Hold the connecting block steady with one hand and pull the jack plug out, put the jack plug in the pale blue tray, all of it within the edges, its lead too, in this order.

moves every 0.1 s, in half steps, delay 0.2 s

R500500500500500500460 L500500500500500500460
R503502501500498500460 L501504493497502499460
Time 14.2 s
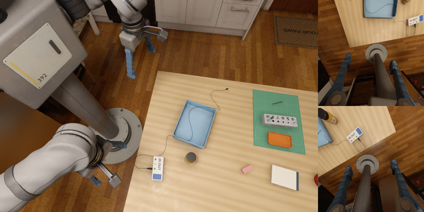C565 R456653272500600500447500415124e387588226 L482635361500600500448500415124e505588439

R506506499500496500460 L504510480495508498460
R513514500500494500500 L508522456488518494500
R522522500500490500500 L514536427482530491500
R533534500500482500500 L516550404476538487464
R542544500500476500460 L518560389471544485500
R547554500500472500460 L519566382469548486500
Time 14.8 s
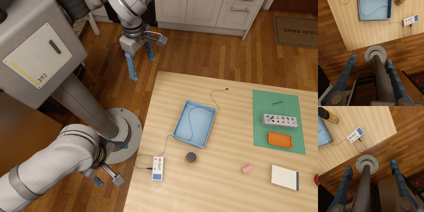C565 R459655272500600500451500413103e390590227 L484639353503600493439496421084e507591435

R549560501499470498460 L518568380468550484500
R548564499499472498461 L519572382468550484500
R547568500499476498500 L518574385468548484500
R544570499499480498500 L517578388469546486500
R540574501500482500500 L518580389469544486500
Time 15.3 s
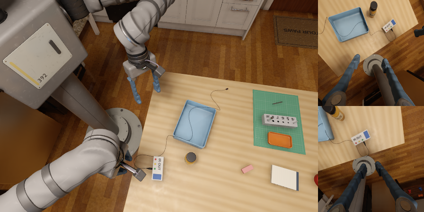C565 R468667272499600500469500405021e398595230 L488652330507596472416491447072e510603426

R538574500502484499500 L516582390472542487500
R535576499502484499500 L517586392472540487500e498558468
R533574500501484497500 L515588396472540487500e499534465
R530574499499484498500 L516590399472540487500e500514462
R529566501499484498500 L514590405472540487500e500504453
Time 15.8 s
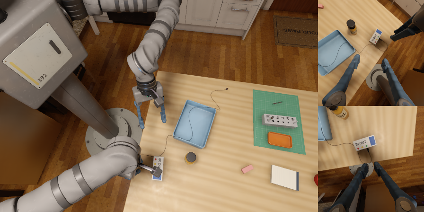C565 R476682272499600500481500402021e405603233 L491669307504588453403492477072e510615418

R526556499499486498500 L514588409474538488500e499498447
R518544500499490498500 L512574423477530489500e500484445
R513530498499494498500 L510554442483522493500e500474449
R507518501 L507532463488514494500e501474464
hold
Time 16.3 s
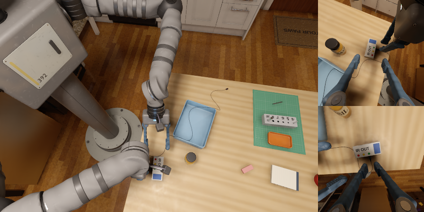C565 R481694272500600500491500400021e409609236 L494687289496579439400498504072e510613407

hold
hold
hold
R502510499 L501508497
R504520500 L499520494e498498487
R504532500 L499536489e497498475
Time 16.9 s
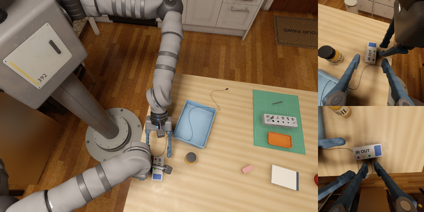C565 R482696272500600500491500400021e410610237 L495690285495577436400500508072e510611405

R504536500 L498548487e495498467
R503538501 L499556489e494502465
R502538499 L498556490e494502465
R502534499 L501548493e495502471
R500530500 L499536494e495502476
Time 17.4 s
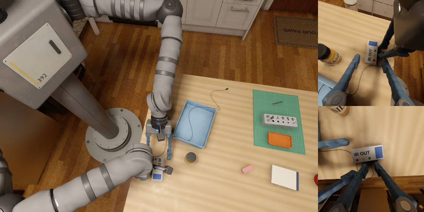C565 R483702272500600500491500400021e411614238 L494698283495577436400500509072e509612399

L501522497
L499510498
R500504500
R500502500500500500480 L500500500500500500460
L500500500500500500460
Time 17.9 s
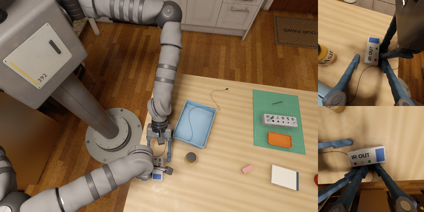C565 R483706272500600500491500400021e411616239 L494704282495577436400500508072e508612396

L500500500500500500460
L501500502500500500460
L501500502500500500460
L501500502500500500490
L500500500500500500490
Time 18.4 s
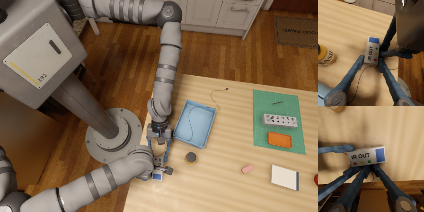C565 R483707272500600500491500400006e411616239 L494704282494577436400500508044e508612396

L500500500500500500490
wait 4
R489500501
R479500501
R468500502
R460500504
R455500504
R455496504
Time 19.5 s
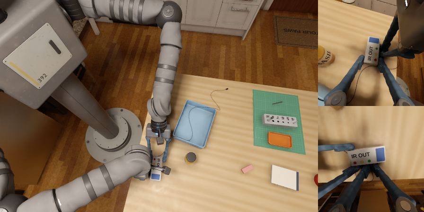C565 R480707273500600500491500400006e409616237 L493704282493577436400499510044e508612395

R468478502500500496500
R480456501498502490500 L500500500500500500522
R495422498496504482500e460468472
R505394497495504476500
R512374497495504471500
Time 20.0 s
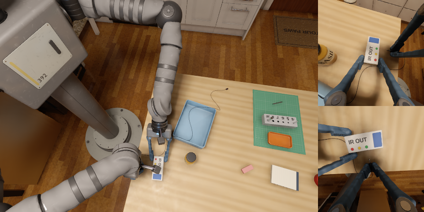C565 R473701273505600498490499400006e402613232 L494704282494576436400500508044e508612396

R515364495494506469500 L500498500
R515362495493506468500 L500492504
R514362496493506468500 L501480511
R514362496493506468500 L505460524
R513368494494506469500 L507444534
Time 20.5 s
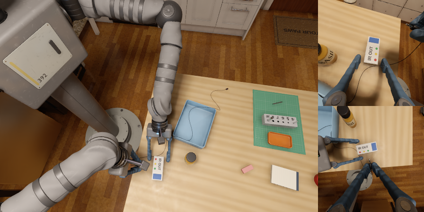C565 R476674272527596494486497401006e392601227 L494703283494576436400500508066e509611397

R509404496 L507452530e504432518
R505448497497502488500 L501472517e498420486
Le489416459
Le485422450
Le483432450
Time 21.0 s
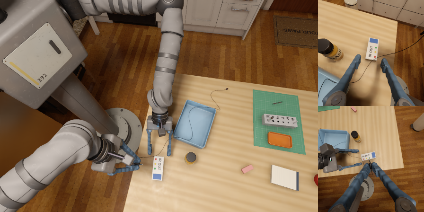C565 R478656271540591490483497401006e387593225 L495695287495576436400500508066e509599398

L501500502e483442455
Le484452461
Le485462467
R502476499500502496500 L507488510500504500488
R508434498498502486500 L520464528496510502500
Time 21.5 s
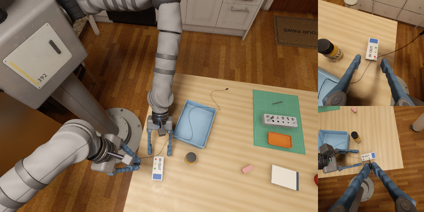C565 R478656271540591490483496401006e387593225 L495695288495576436400500508066e506588390

R512390497495504476500 L540444543490520502500e496442537
R513366496494506469500 L555438551485528505500e503460563
R513360494493506468500 L566444555483534506500e511488574
R514358493493506466500 L570452558484536508500e516508575
R515358495493506466500 L572450559484536508500e515518568
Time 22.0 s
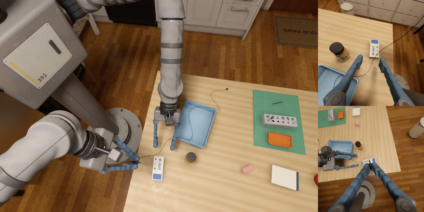C565 R480634270555582486479497402006e382586225 L505684296482570431403499524054e506579397

R515358495493506468500 L573450556483536506500e513526556
R514358493493508468500 L571452555483536506500
R513360494493506468500 L566454550483534506500
R513358494493506466500e486464509 L554462543486528507500
R513358496493506466500 L541472531489520505500
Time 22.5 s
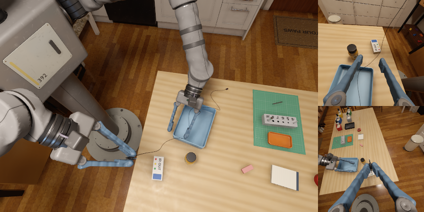C565 R483607269570568480475498403006e377577226 L518675306464562430411499546054e508584409

R513360494493506468500 L525484519493512503500
R511364495493506468500
R509384496493506472500
R507412497494504478500
R505444497
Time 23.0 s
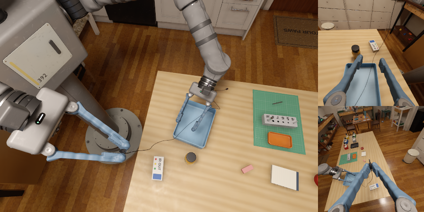C565 R485579268583550474470499404006e375570228 L523672311456557431416500554054e509588410

R504470498498502492500
hold
hold
hold
hold
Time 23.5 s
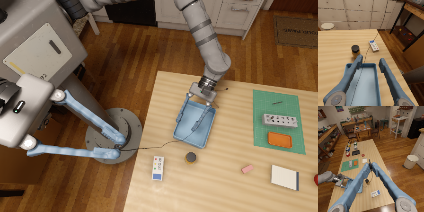C565 R486572268585544472469500405006e375567229 L523672311456557431416500554054e509588410

hold
hold
hold
hold
hold
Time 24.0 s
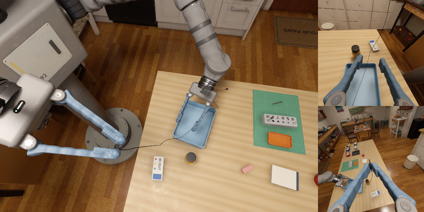C565 R486572268585544472469500405006e375568229 L523672311456557431416500554054e509588410

hold
hold
hold
hold
hold
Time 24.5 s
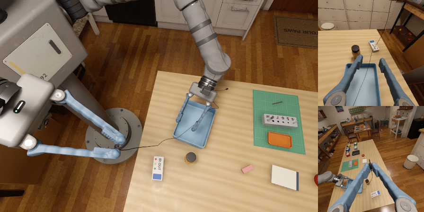C565 R486572268585544472469500405006e375568229 L523672311456557431416500554054e509588410

hold
hold
hold
hold
hold
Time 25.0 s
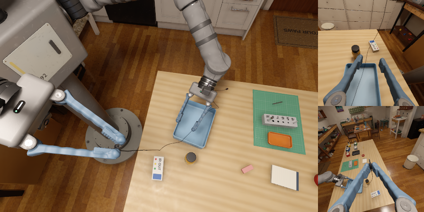C565 R486572268585544472469500405006e375568229 L523672311456557431416500554054e509588410

hold
hold
hold
hold
hold
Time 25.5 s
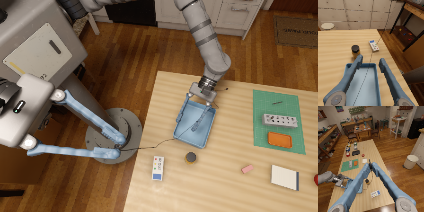C565 R486572268585544472469500405006e375568229 L523672311456557431416500554054e509588410

hold
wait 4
L497508495500498500500
L493520490500494500500
L488542479500488500500
L484558470500484500500
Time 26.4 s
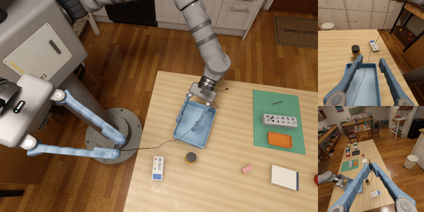C565 R486572268585544472469500405006e375568229 L523673310457557430415500553054e509588410

L479564461500484500500
L475560457
L476550454
L475544452
L478534458
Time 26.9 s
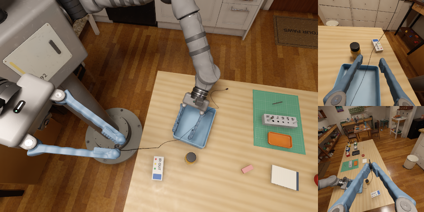C565 R486572268585544472469500405006e375567229 L519684303462557427411500546054e510595406

L485526467
L489516481
L496508491
hold
L500500500500498500460
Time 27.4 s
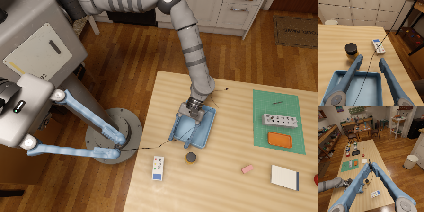C565 R486572268585544472469500405006e375568229 L516689296463557427411500545054e509599401

L500500500500498500460
L500500500500500500460
hold
L500500500500500500460
L500500500500500500472
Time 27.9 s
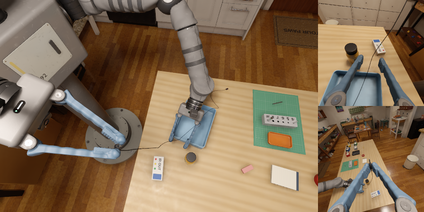C565 R486572268585544472469500405006e375568229 L516689296463557427411500545016e509599401

hold
hold
hold
hold
hold
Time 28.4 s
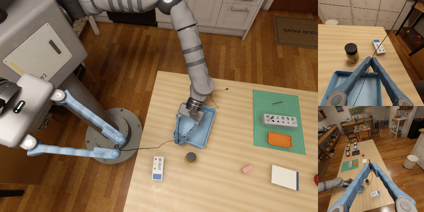C565 R486572268585544472469500405006e375568229 L516689296463557427411500545000e509599401

hold
R504504505501498502500 L501486502499496498500
R510508513 L504470503499490498500
R523516525500498504500 L508436507497482499500
R533524537500496504500 L512410512496474500500
R546534549501494506500 L518386518493466499500
R553540559502494508500 L522376523493462499500
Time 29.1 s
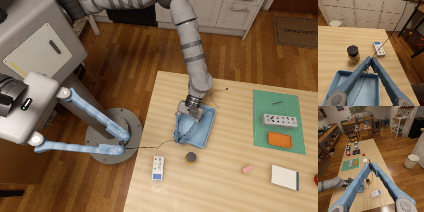C565 R489574271585546473470499405006e379567230 L517681297470557423407501537000e509592407

R557544564502494508500 L525370530493462499500
R560546566502492510500 L530370535493462499500
R561546568502492508500 L532372540493462499500
R561548568502492508500e579510536 L534376544492460497500
R559550569500492509500e578514538 L538378546492460497500
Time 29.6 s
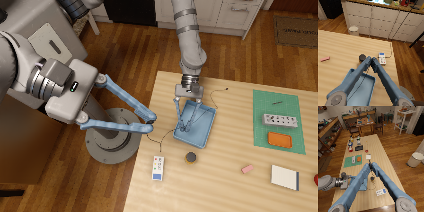C565 R500583284583551478475499403006e393566236 L522655303493553415401504511000e505576425

R558550566500492509500 L538380548493462499500
R553548559502492508500 L537388545493464499500
R546548551502492508500 L533396542493468499500
R543550548502494508500 L531402541493468499500e460462556
R543558548502492508500 L533394542493466499500e462474560
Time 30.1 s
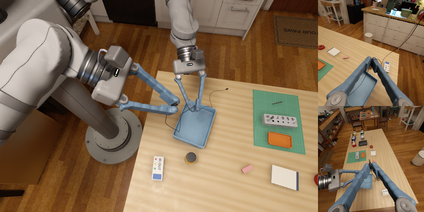C565 R512593297581557482480498402006e408569244 L529631312517548414401505484000e496563440

R544566550502492510500 L531386543495464498500e467490565
R543574548502492510500 L531376541495462498500e473506564
R542580546502492510500 L527374538495460498500e482516555
R539584544501490511500 L525370534493460499500e490520540
R534588539501490511500 L524366531492458497500e496516524
